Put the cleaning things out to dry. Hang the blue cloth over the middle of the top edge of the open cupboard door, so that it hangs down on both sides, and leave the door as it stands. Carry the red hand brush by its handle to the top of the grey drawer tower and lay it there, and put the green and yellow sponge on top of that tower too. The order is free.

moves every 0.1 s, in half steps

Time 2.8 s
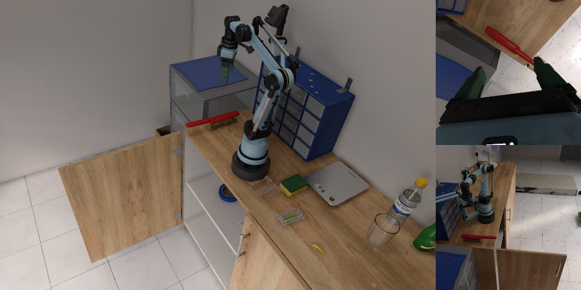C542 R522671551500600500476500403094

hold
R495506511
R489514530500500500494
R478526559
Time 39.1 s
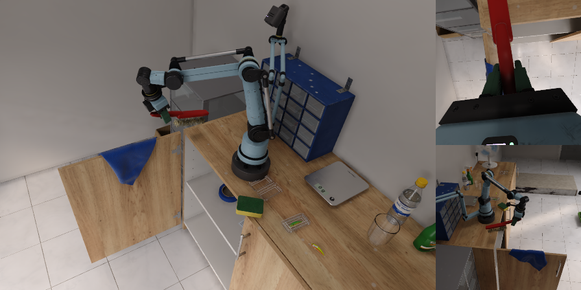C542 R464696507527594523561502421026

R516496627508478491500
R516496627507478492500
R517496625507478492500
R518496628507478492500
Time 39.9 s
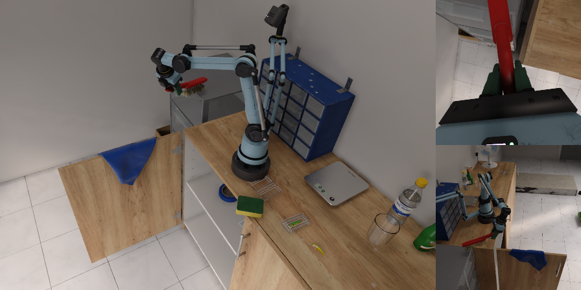C542 R471695555526589537581501442026

R535498624509486494500
R538500619507488492500
R542500619506490494500
R546500617508492495500
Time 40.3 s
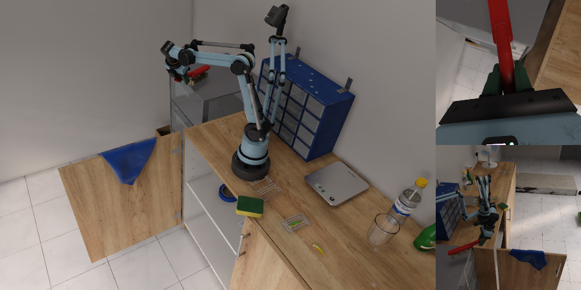C542 R478695579526587542586499449026

R550500617508494495500
R556502616508496495500
R560502614508498495500
R562502610508498495500
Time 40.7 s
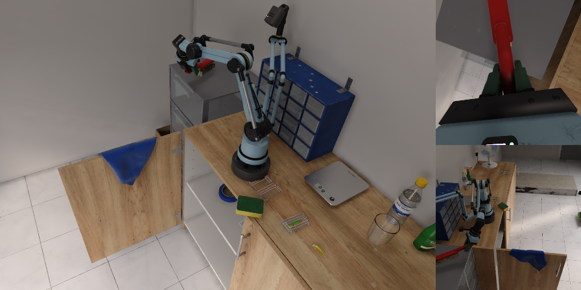C542 R488696601526585545587499451026

R563502608508500495500
R565504609507500497500
R563506608508500498500
R559516604508500498500
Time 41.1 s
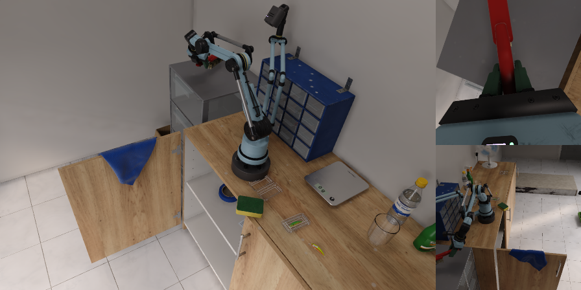C542 R500697622527583548588499452026

R553530593508500495500
R535552561
R515566525
R502558504
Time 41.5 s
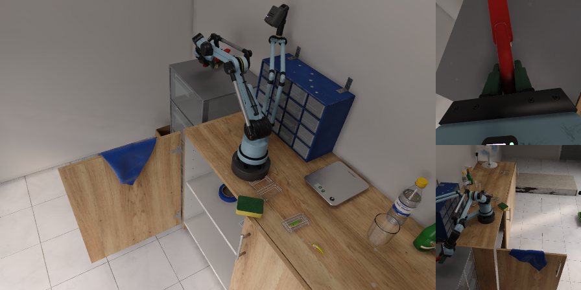C542 R507706635529582550588499452026

R502538501502500501534
R500516500
hold
R500504500499500502500
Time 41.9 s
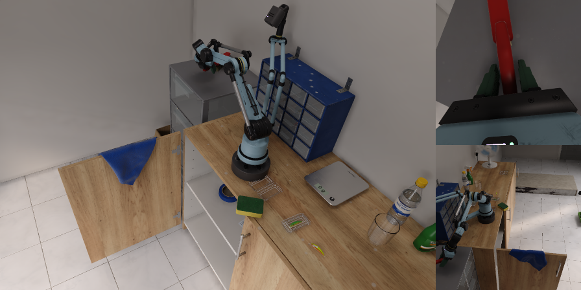C542 R507711635528581551588500452046

R500500500
hold
hold
hold
R495480492
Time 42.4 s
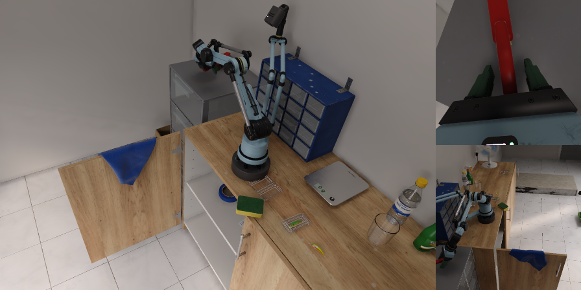C542 R507711635528581551588500452060

R492456483
R484428469
R477416453499502502505
R466426428496506502500
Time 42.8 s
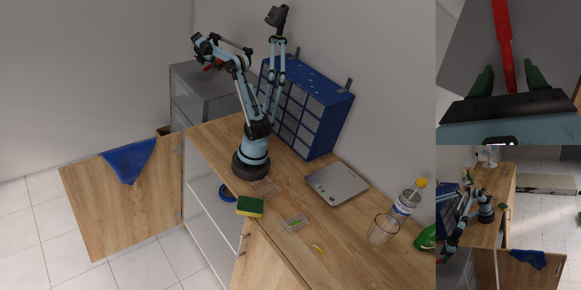C542 R505701631528582551588500452060

R460452408492512505511
R454478395491514506500
R453494389490516508505
R452502387490516508500
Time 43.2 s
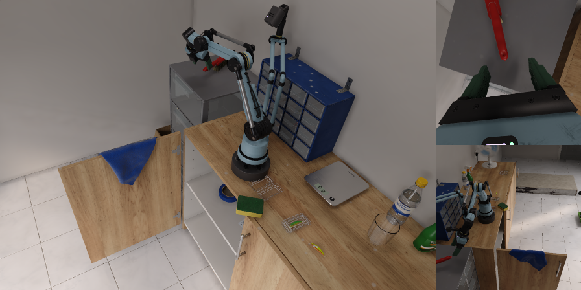C542 R496693610528585544583501444076

R454504388490516508505
R454504388489516507500
R454504388489516507505
R455502386489518507500
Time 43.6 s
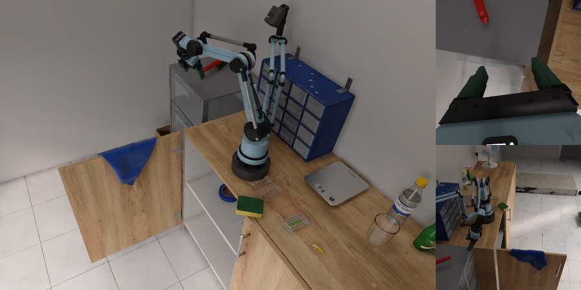C542 R488693591528589536577501437086

R458504383490518508503
R466504383491518506500
R471504379491518506503
R478504379494518506500
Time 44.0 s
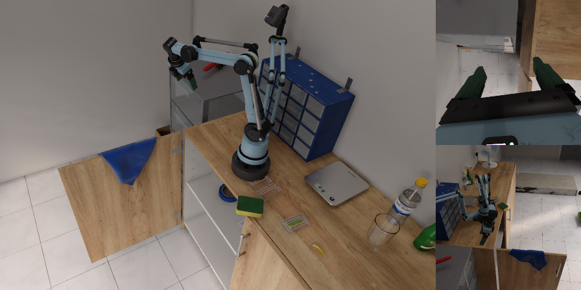C542 R480693565528592527568501427092

R484504380494518506500
R489504379494518506500
R497504379495520504500
R502504377496520502500
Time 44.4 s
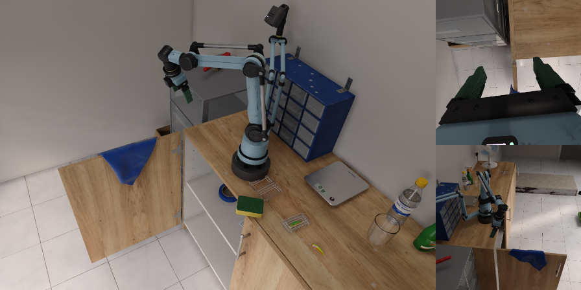C542 R478694541527594521559501419092

R508504379496520502500
R512502381496520502500
R515504378496520502500
R517504379497520501500
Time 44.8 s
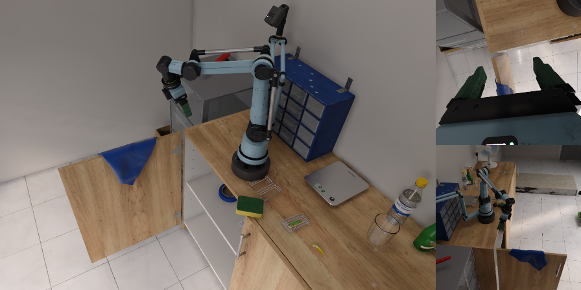C542 R480695518529594516547501412092

R519504380499520502500
R519504380499520502500
R519504380497520501500
R523506381497522501500
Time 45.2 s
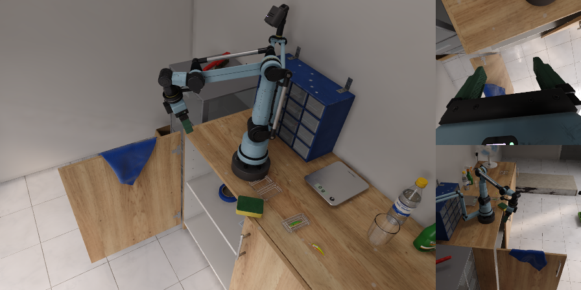C542 R484695495530595512535501406092

R531508380498522499500
R541510387499522497500
R548514391498524496500
R558516397498526496500
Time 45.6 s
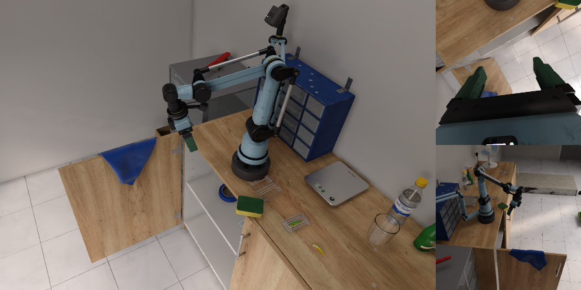C542 R491697475532594509523501403092

R567518401497526493500
R577520409498526492500
R584524415498526492500
R591526424497526489500
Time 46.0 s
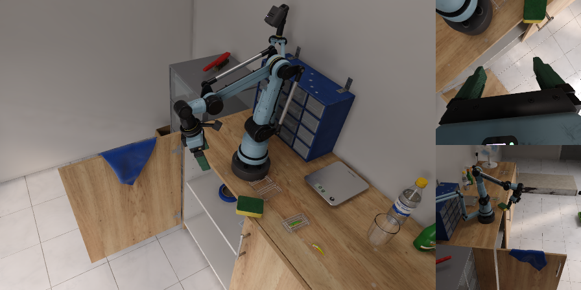C542 R507701454537593502504500400092

R595526429497526489500
R597526433498526487500
R599530434498524487500
R599540441497516482500
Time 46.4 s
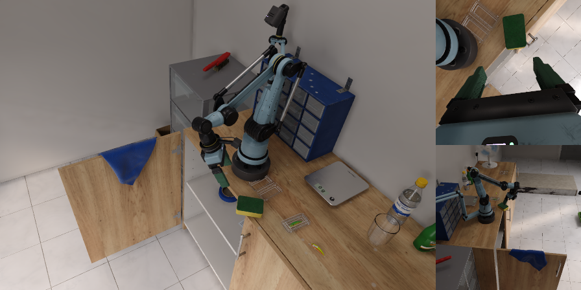C542 R526706441544590495487500401092

R596550450496508476500
R576548467494500475500
R554540481495496481500
R527524491496496488500
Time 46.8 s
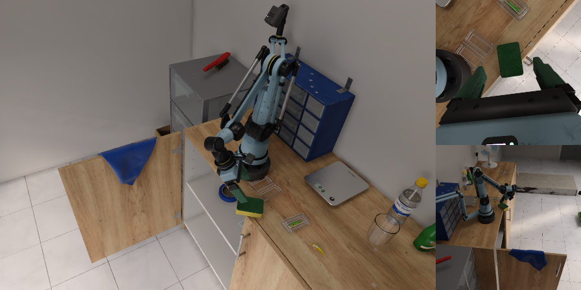C542 R541715434556582492486500401092

hold
R501500498
hold
R500500500
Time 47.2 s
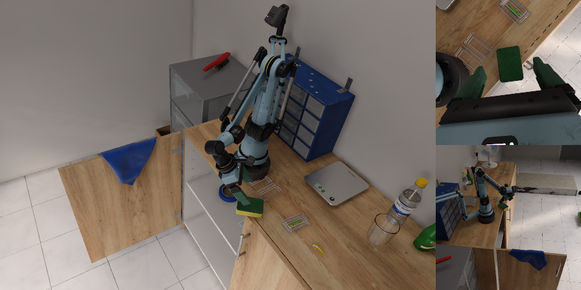C542 R543716434558581492486500401092

R497512501
R499530502501502503500
R499552502502504504500
R499568502501506505500
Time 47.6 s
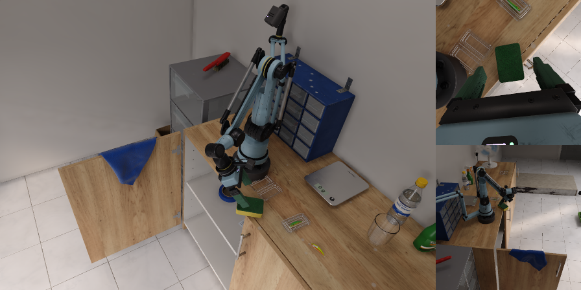C542 R543722434557582491485500401092

R497570501
R499560502
R499544502
R499534502
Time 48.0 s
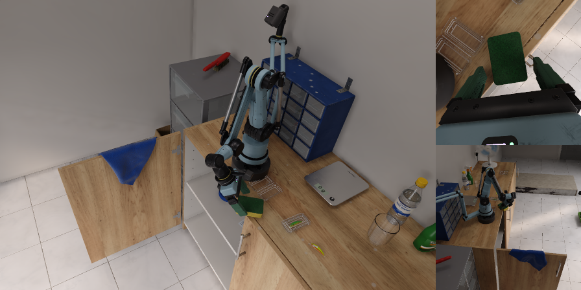C542 R543734434556583490483500401092

R498522499
hold
R500502500
hold
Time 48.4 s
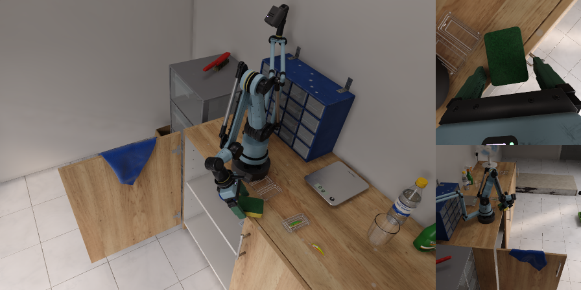C542 R542737434555583490483500401092

R500500500500500500460
R500500500500500500460
R500500500500500500460
hold
R500500500500500500460
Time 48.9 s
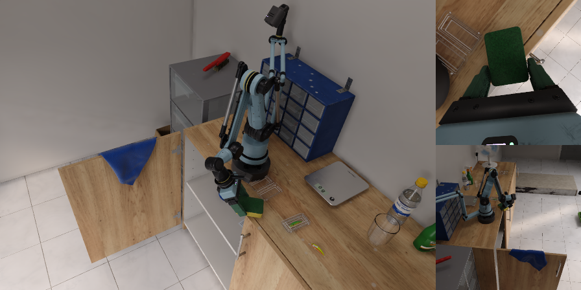C542 R542737434555583490483500401072

R500500500500500500472
hold
hold
R500488500
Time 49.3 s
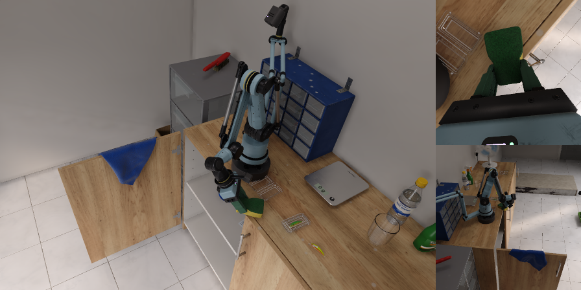C542 R542736434556583491483500401046

R500468500
R500442500
R500418500
R500410500
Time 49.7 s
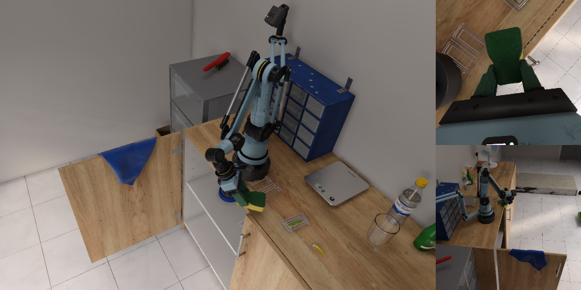C542 R542724434555583491483500401046

R502418501
R503440499
R503468499
R500488500500500500500
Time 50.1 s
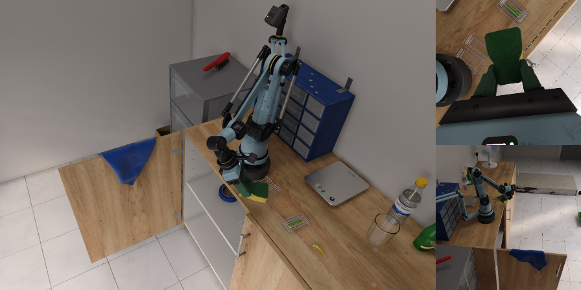C542 R542714434555583491483500401046

R500500500
hold
R500500500
R486496508501500503500
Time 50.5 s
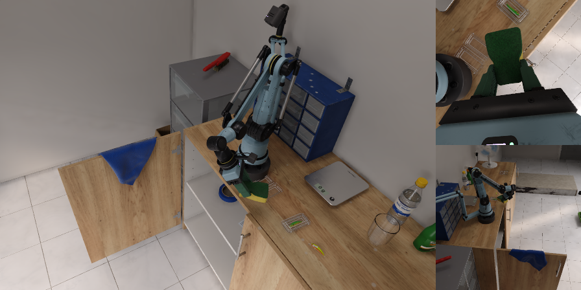C542 R542714434555583491483500401046

R464490520500498504500
R438480537502496508500
R415474551503494511500
R400470561503494514500
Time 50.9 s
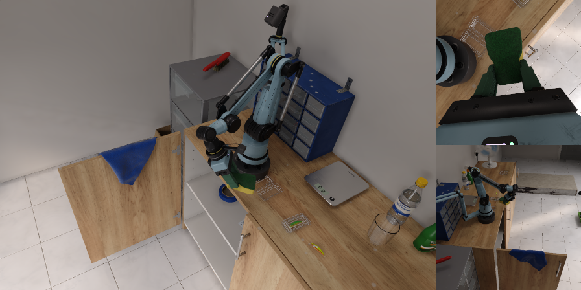C542 R529710442550586493486500401046

R395468565502494515500
R396468568502492515500
R400470572503490514500
R405472580502488513500
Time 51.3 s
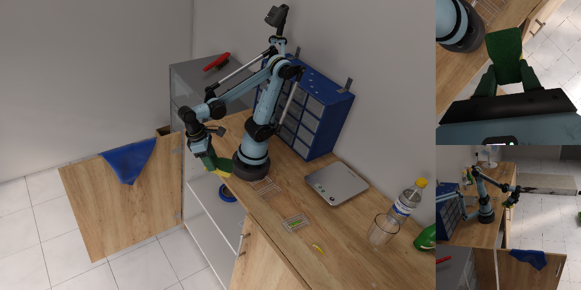C542 R509704455542590496491499400046

R411474589503486511500
R422478598502484508500
R433482607503482507500
R445486614502478504500
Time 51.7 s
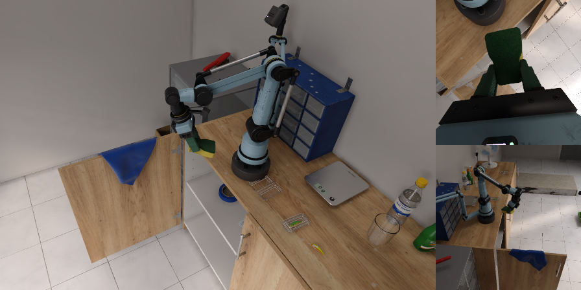C542 R494700475538592500501499400046

R454490617503476502500
R466494622503474499500
R474498624503474499500
R477500626504474498500
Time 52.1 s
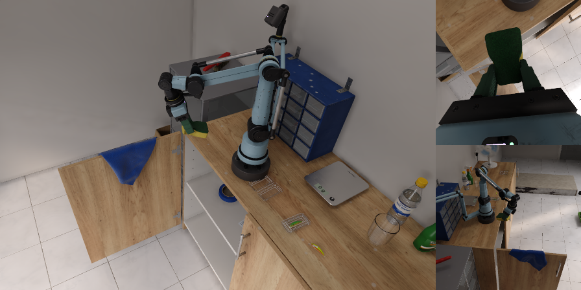C542 R488698498538592507518500402046

R481500627503474495500
R484500626503472495500
R484500626503472495500
R486500627503474495500
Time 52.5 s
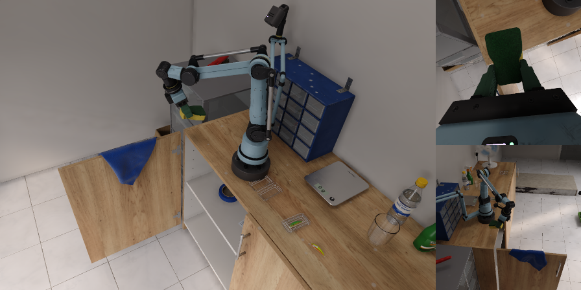C542 R485698520539591514533500406046

R490500628503474495500
R499502628503476495500
R508504626503478495500
R516506624505482496500
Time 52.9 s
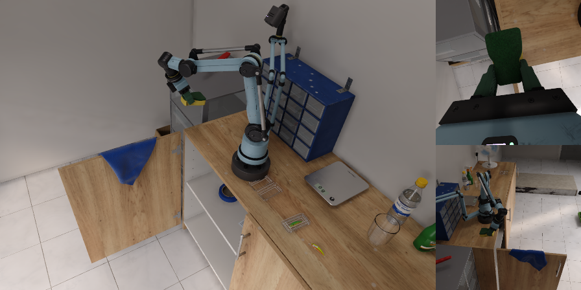C542 R485699548539589521549499413046

R525506625505484496500
R534506621504488493500
R544508620504490493500
R554510612506492494500
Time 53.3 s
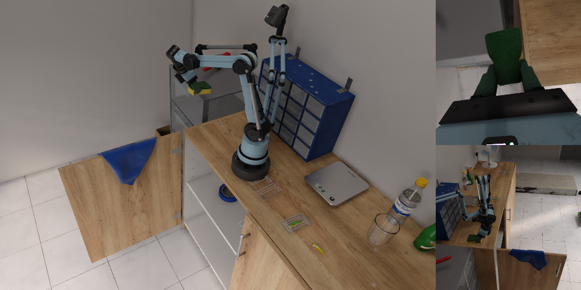C542 R491700568541588526554499416046

R560510609506496494500
R566512608506498494500
R568512607506498494500
R570516604506498494500
